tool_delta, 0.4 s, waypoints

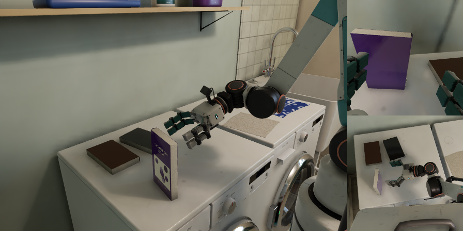R 2 355 684, -81 36 -45, -44 13 89, 120. Camera 495, -1 39 92, 100 1 0

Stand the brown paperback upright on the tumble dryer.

R483582492483467536500
